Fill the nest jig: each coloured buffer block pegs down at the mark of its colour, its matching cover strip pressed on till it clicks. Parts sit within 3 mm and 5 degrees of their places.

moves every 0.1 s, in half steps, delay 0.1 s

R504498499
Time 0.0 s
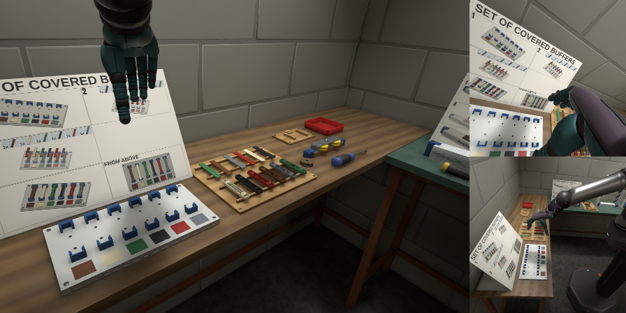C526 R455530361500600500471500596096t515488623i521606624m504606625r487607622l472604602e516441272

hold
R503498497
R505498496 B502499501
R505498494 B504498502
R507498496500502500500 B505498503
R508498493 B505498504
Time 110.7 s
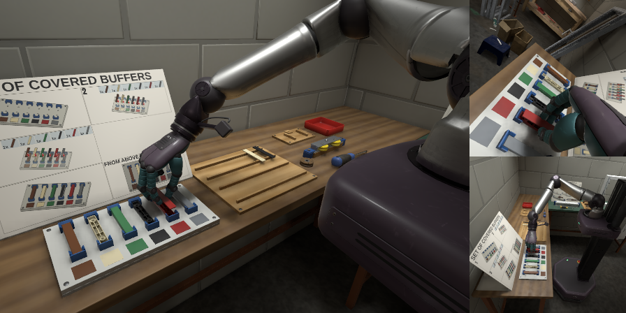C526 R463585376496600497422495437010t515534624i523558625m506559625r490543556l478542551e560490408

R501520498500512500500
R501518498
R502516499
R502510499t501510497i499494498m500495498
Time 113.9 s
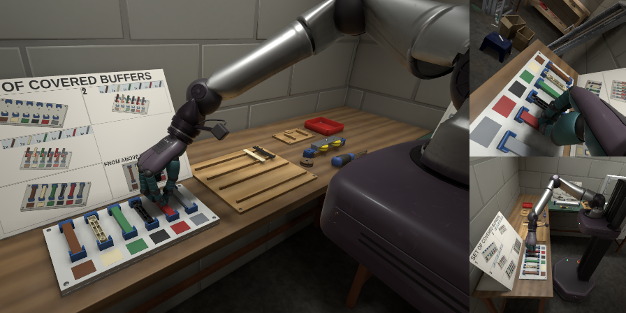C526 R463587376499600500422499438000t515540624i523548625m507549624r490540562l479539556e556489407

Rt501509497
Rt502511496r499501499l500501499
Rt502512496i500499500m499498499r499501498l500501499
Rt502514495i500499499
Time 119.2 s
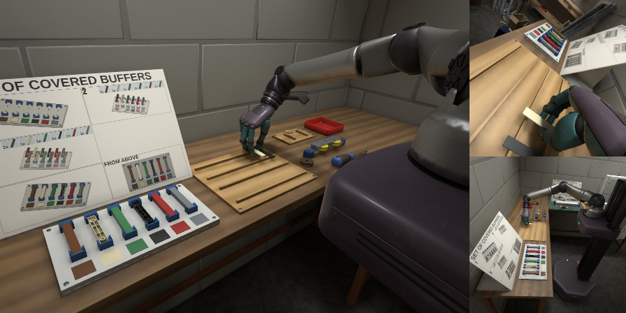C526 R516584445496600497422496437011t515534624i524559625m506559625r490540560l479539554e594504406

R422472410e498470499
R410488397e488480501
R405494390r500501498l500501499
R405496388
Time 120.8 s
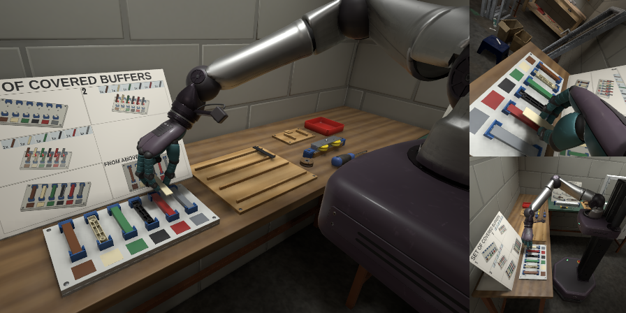C526 R459580380497600497422496437011t515534624i524559625m506559625r490542556l478541551e561490408

R406498392
R412500397
R420506405
R439518426
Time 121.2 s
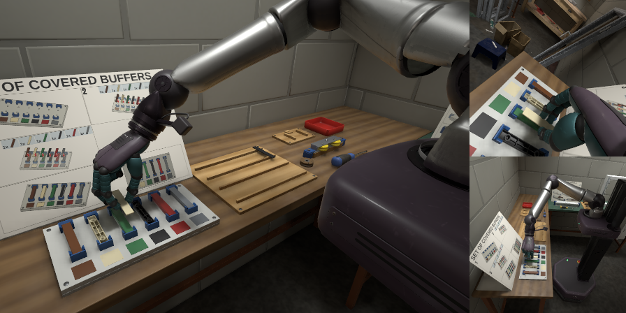C526 R444581364497600497422496437011t515534624i524559625m506559625r490542556l478541551e542487403

R458526450
R480524473
hold
R498506494
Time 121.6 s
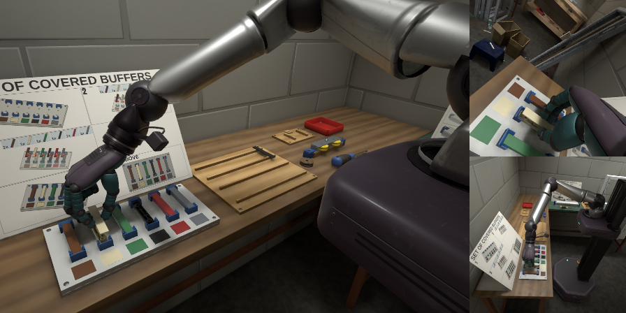C526 R437584356497600497422496437011t515534624i524559625m506559625r490542556l478541551e531488399

hold
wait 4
R504498501
hold
hold
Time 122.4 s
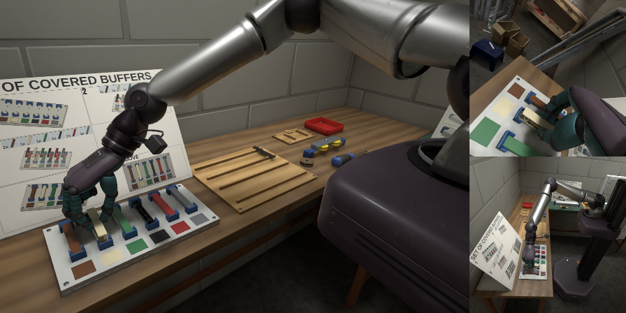C526 R437585355497600497422496437011t515534624i524559625m506559625r490542556l478541551e530489398

hold
hold
R502504499
R502512499500498500500
R502518499
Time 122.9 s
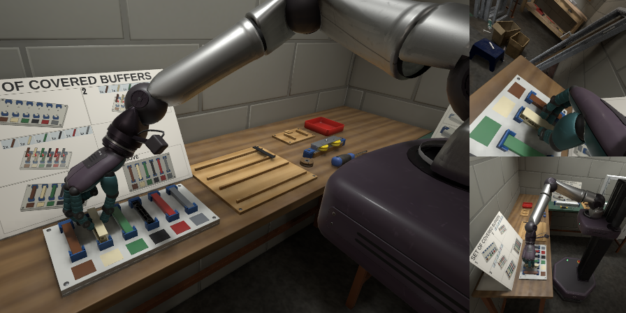C526 R437585355496600497422496437011t515534624i524559625m506559625r490542556l478541551e531489398

R502518499
R502514499
R502510499t501510497i499495499m500495498r500501500
Rt500503499i500498499m500498499
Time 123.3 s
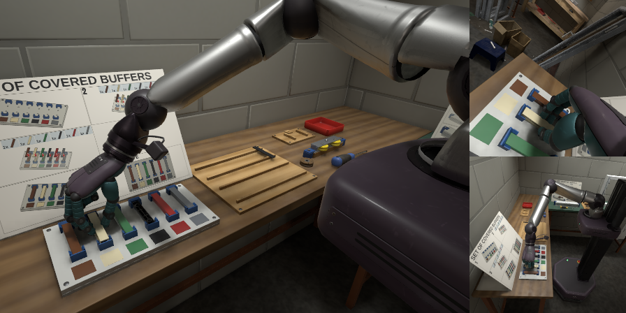C526 R437588355497600497423496436011t515534624i524559625m506559625r490542556l478541551e530491399

Rt500499500i500501500m500501500r500499500
Rt500497500i500503500m500503500r500499500
Rt500497500i500504500m500504500
hold
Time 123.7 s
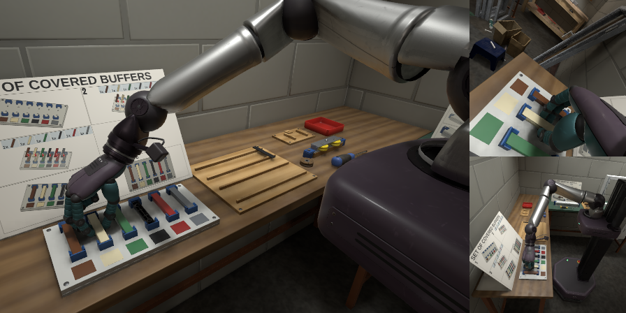C526 R437589355497600497423496436016t515531624i524562625m507562625r490542556l478541551e530492399

Rm500502500r500499502l500499501
R502498499r500498503l501497503
Rr500499506l501498505
R502490499
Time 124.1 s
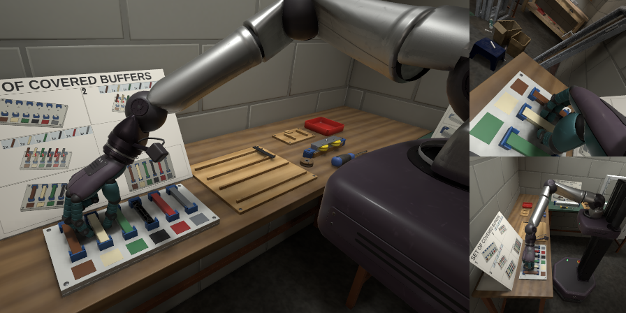C526 R437589355497600497423496436019t515530624i524564625m507564625r490540559l478539553e530492399

R502482499t500505500i500495500m500495500r500500506l500500506e504494501
R503474497503502497500e498478494
R503474497507502494500t500505500i500495500m500495500r500500503e490466486
R503480497507502494500t500502500i499499500m500499500
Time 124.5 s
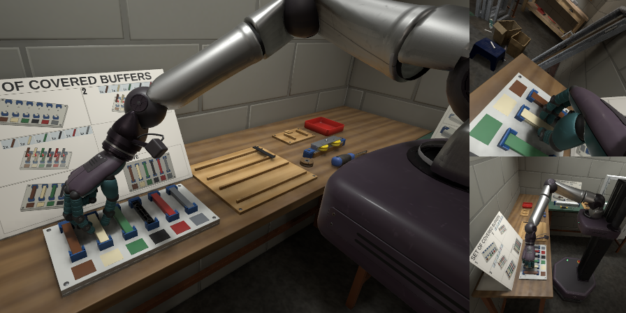C526 R437587355497600498423497437011t515534624i524560625m507560625r490540565l478539560e530491398

Rt500507498i499497499m499497499r500500499l501501499
Rt500502499i500499499m500498499r500500501l501500500
Rt500506498i500497499m500496499r500500498l500500498
Rt500501501i500498501m500496501r500500501l500500501
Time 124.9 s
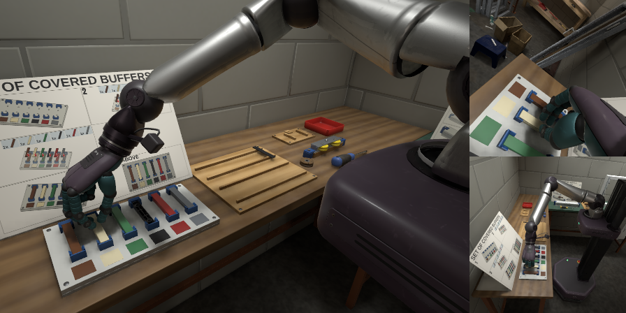C526 R437585355500600500422500437004t515539623i524557624m506557624r490540566l479539559e529487397

Rt500500501i500498501
Rt500500502i500497501m500496501l500500501
Rt500503501i500495500
R502504499t500504500i500495500
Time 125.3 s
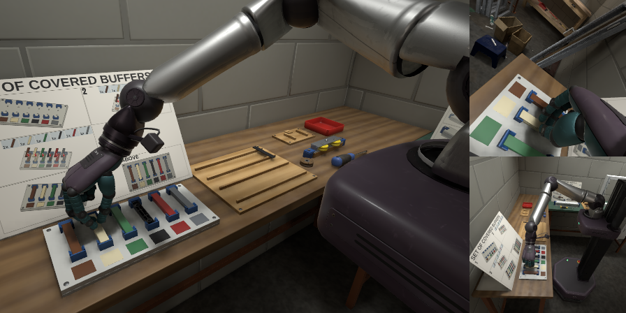C526 R437585355500600500422500437000t515540625i524554626m506552626r490540566l478539560e529487397

R502510499t500506498i499496499m500496498r500500499l501500499
R502520499t501510496i499495498m499495497r500500497l501500497
R502524499t501509497
R504528499t500504499i500498499m500498499r500500497l501500497
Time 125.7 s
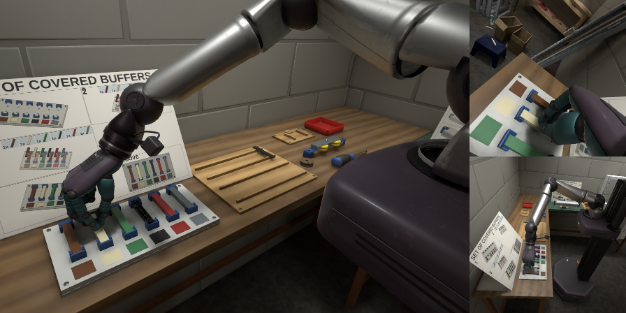C526 R437586355500600500422500437000t515542624i523550625m506550625r490540564l479539558e528488397

R504536501t500507498i499497499m500495499r500500497l500500498
R504536501499500498500l500501498
Rr500501498
Rt501509497
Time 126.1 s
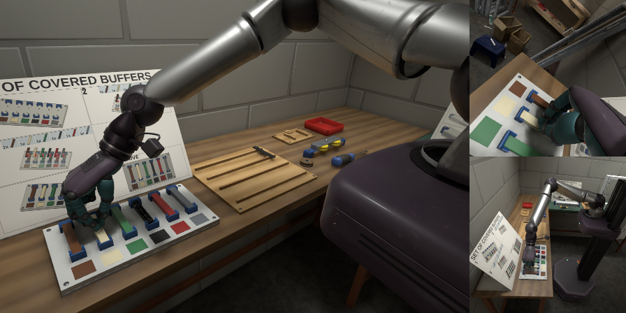C526 R437587355499600500422499437000t515540625i523549625m506548625r490540561l479540555e528489397

hold
Rt502512496m500498499r500501499l500500499
Rt502514495i500499499m500497498l500501499
R507530504
R507512504t502516494i499497499m500496498r500501498l500501498
R507490504
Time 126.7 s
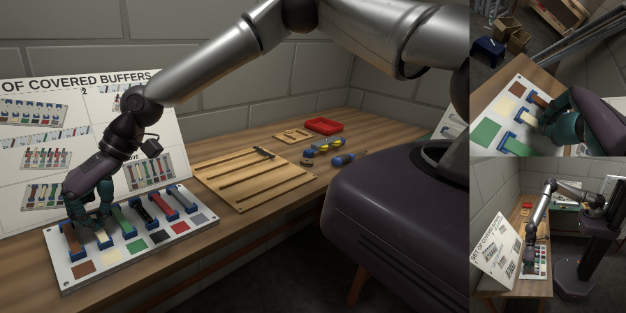C526 R436587355499600500422499437000t515539625i523548624m506547624r490542560l478541554e528489397

R512472507t502517494m499495498r500501498l500501498
R519456515r499500498l500500499
R540452536t501508497i499500499m499500498r500500501l501499501
R564464563t500495499i501510501m500510500r500500504l501498504
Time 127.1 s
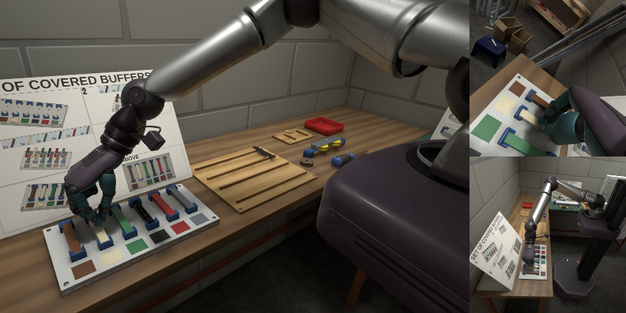C526 R439582358500600500422500437000t515542624i523550625m506548625r490542557l478541552e532485398

R584480588t500487500i501513500m500516500r500497506l501498506
R597492603499500502500t500486501i501513501m500514501r500498506l500499505
R602496608i500508500r500499504l500499504
R607498609r500500502l500500502e627528536
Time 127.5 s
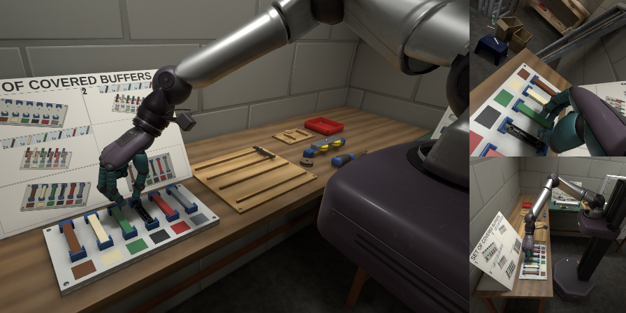C526 R450580370499600500422499437018t515531624i524563626m506564625r490540564l479539558e543484402

R605498611r500500502
R605500611498500501500
R606500613
R606500613
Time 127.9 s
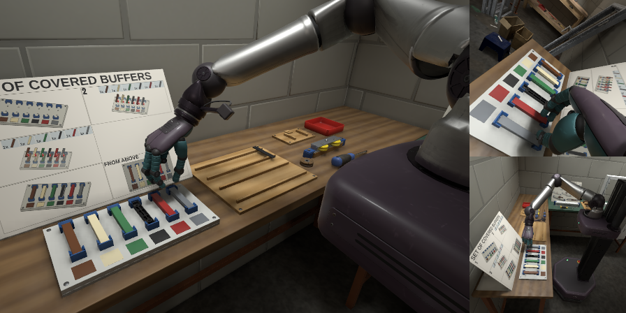C526 R466580388498600499422498437022t516528625i524565625m506565625r490540566l479539560e563488408

R606500613
R606498613
R605500611498500501500e586532494
R607500610
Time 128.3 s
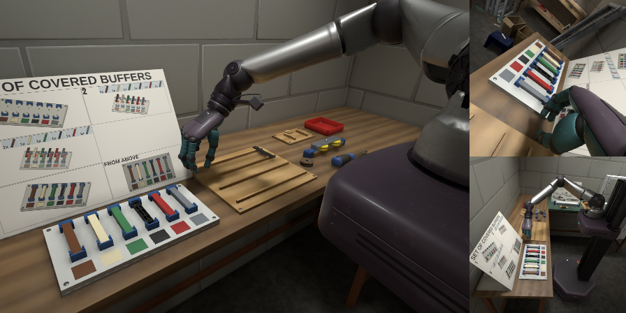C526 R485580408498600499422498437022t516528625i524565625m506565625r490540566l479539560e583493408

R608500612499500502500
R605500611
R605500611
R605500611
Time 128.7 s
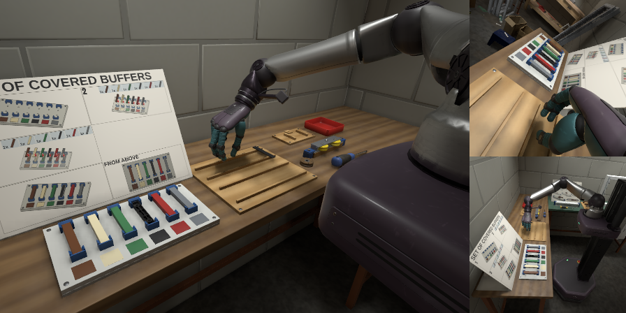C526 R499580424497600498422496437022t516528625i524565625m506565625r490540566l479539560e591496407

R605498611
R605500611498500501500e512528499
R599504604e504538501
R590510595
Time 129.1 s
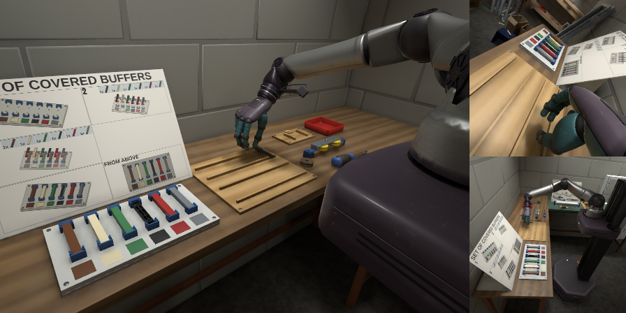C526 R516580442496600497422495438022t516528625i524565625m506565625r490540566l479539560e596499406

R569524572
R544536545
R523532522
R509520508
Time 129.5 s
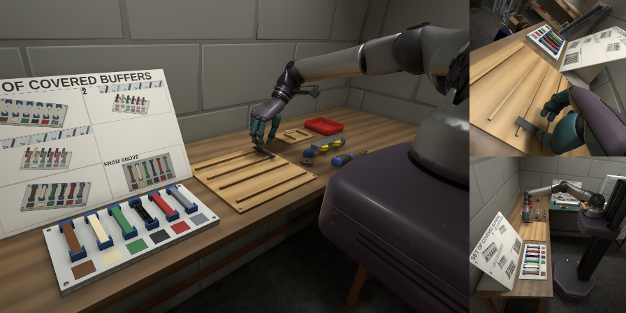C526 R526584453496600496422495438022t516528625i524565625m506565625r490540566l479539560e595506406

hold
R502502499502500499500
hold
hold
hold
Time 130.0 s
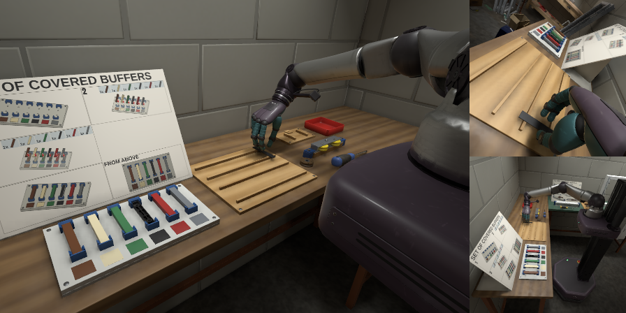C526 R527586454496600497422495437022t516528625i524565625m506565625r490540566l479539560e594507406

hold
R499498496
R497498497
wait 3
R499512496
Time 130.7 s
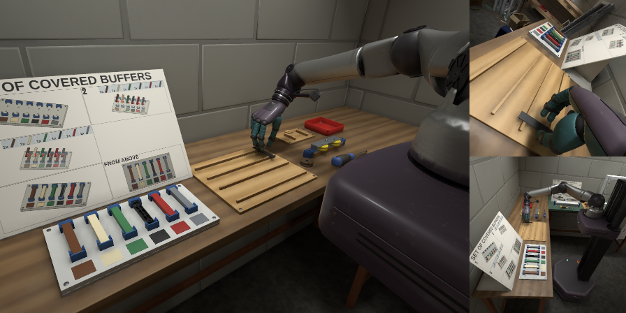C526 R527586454496600497422495437022t516528625i524565625m506565625r490540566l479539560e594507406

R499524496
R499530496
R499528496
R499518498
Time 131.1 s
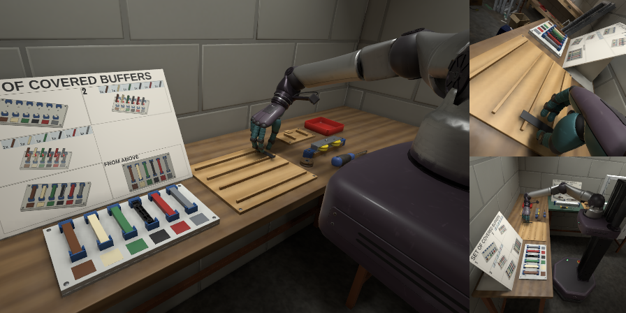C526 R526589454496600497422495437022t516528625i524565625m506565625r490540566l479539560e594509406

R499510498
hold
Rt499506500i500495500m500495500
hold
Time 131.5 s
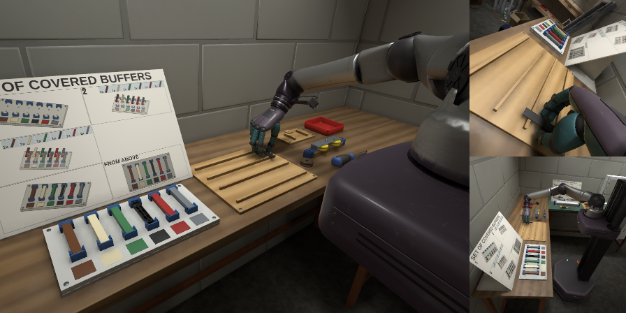C526 R526591454496600497422495438022t516528625i524565625m506565625r490540566l479539560e593510407

Rt500506500i500495500m500495500
Ri500499500m500499500
R499500496t501507498i499497499m500497499r500500499l500500499
Rt501513496i499494498m500495498r500500497l501500497
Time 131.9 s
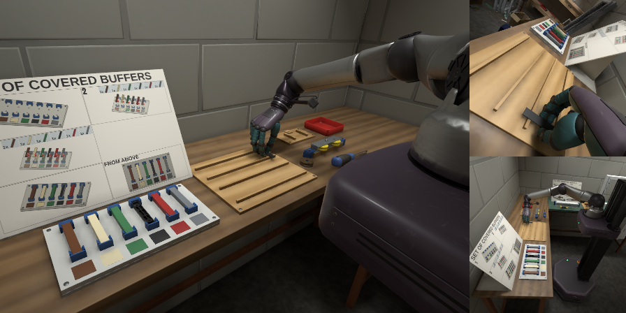C526 R526591454496600497422496438013t515532625i524561626m506560626r490540566l479539560e593510407

R499496496t501515495i499493498m500494497
R499480498t501513496r500500497
R496460495t501514496i499492498m499492497r500500497l500500497
R483442478r500500497
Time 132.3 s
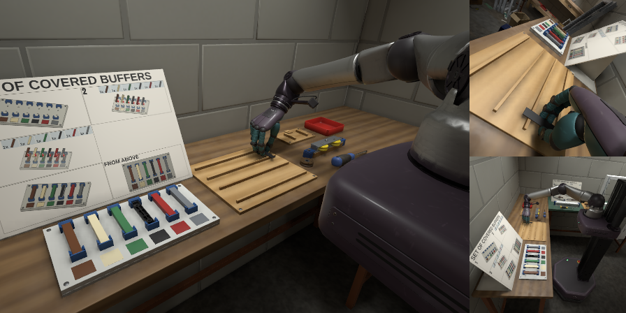C526 R526591454496600497422495437011t515535624i524560625m507560625r490540563l479539557e593510407

R467436458t501514495r500500497
R442450429m500493497r500500497l500501498e517460495
R426470409e515468494
R413488394
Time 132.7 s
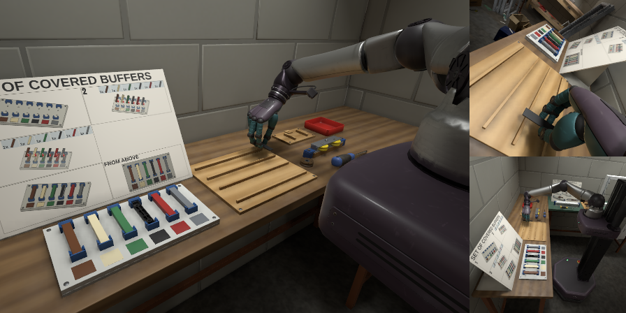C526 R522582449496600497422496438010t515534624i524559626m506559625r490540560l479539554e596503406

R407494390r500501498l500501498
R407496388
R406498386
R406500386r499501499l500501499e465482508
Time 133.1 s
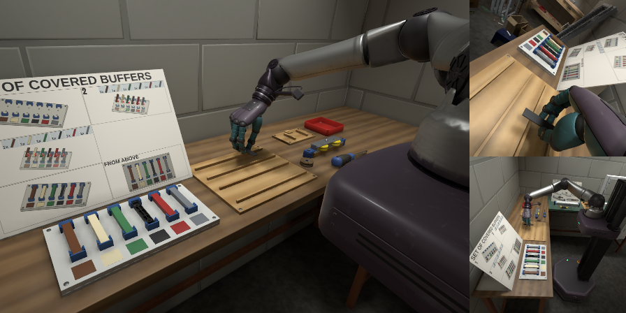C526 R508580432497600498422496437010t515534624i524559626m506559625r491540557l478541552e596499406

R406498386e461488509
R406498386e451486510
R407498388r500502500e443486510
R407498388
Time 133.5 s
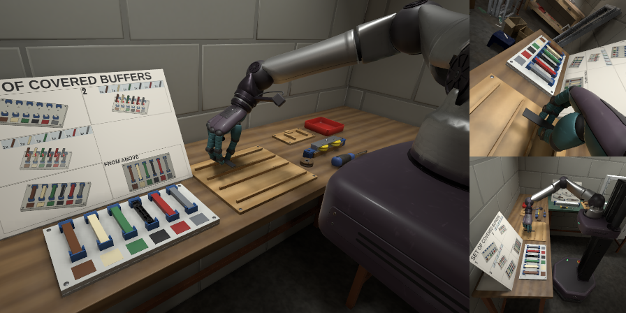C526 R493580415497600497422496438010t515534624i524559626m506559625r490541556l478542551e590496407

R407498388
R406498386
R406498386
R407498388
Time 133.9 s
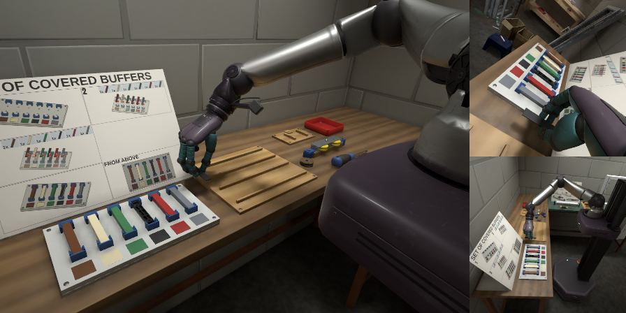C526 R478581397497600497422496437010t515534624i524559626m506559625r490543556l478542551e578492408

R407498390
R413500394
R421506402
R440518424
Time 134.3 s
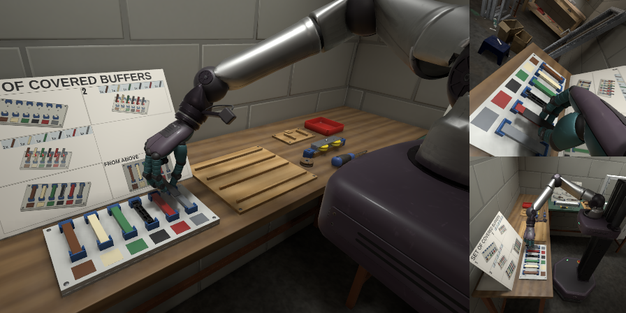C526 R463581380497600497422496437010t515534624i524559626m506559625r490543556l478542551e562488407

R460528449
R478524473
hold
R498506494
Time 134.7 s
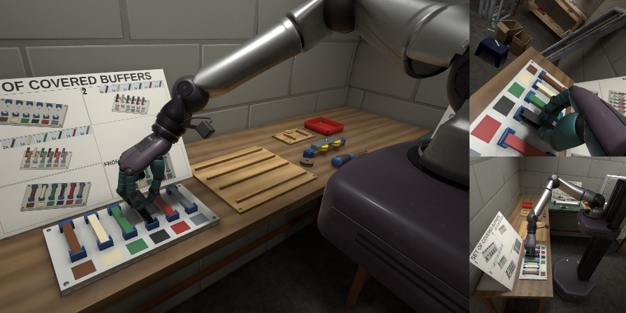C526 R455584370497600497422496437010t515534624i524559626m506559625r490543556l478542551e551488406

hold
hold
hold
hold
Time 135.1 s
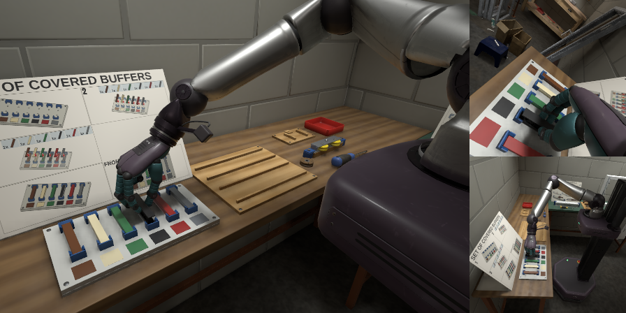C526 R454585369496600497422495437010t515534624i524559626m506559625r490543556l478542551e550489405

hold
hold
R504498501
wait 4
R501506498500502500500
R499512498
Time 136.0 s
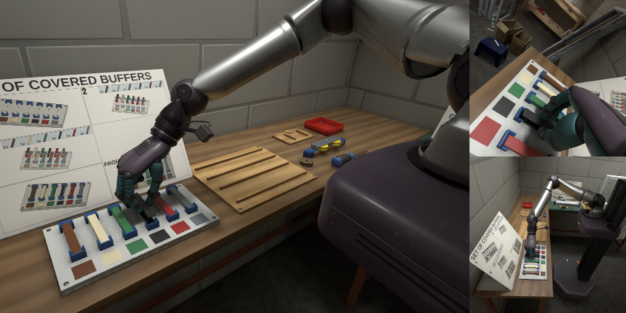C526 R455585370496600497422495438010t515534624i524559626m506559625r490543556l478542551e550489406

R499518498
R499518498500502500500
R502516499
R502512499t502510497i498494498m500495498
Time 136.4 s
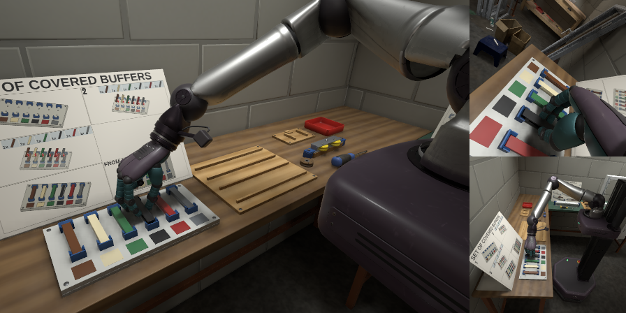C526 R454588369496600497421495438010t515534624i524559626m506559625r490543556l478542551e549490406

Rt501504499i499498499m500498499
Rt500499500i500501500m500501500
Rt500497500i501504500m500503500
Rt500496500i501504500m500504500
